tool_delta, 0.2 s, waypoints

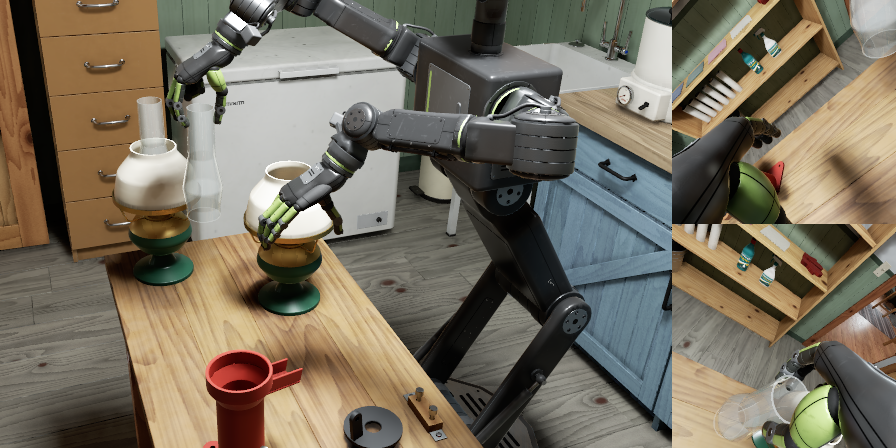R -231 501 1311, 1 100 -1, -97 1 -26, 42, tips 15 17 124, 23 74 125, 6 75 125, -10 43 56, -22 42 51. L -37 639 1134, 1 100 0, 96 -1 29, 96, tips 15 19 119, 21 -112 121, 4 -113 121, -12 -114 118, -28 -110 98. Base. Camera 939, 2 48 88, 100 -4 0

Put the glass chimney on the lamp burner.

R498470446500500491485t504541486i498478494m500479492r500500500l501500500 L500500500500500500499t500500500i500500500m500500500r500500500l500499500
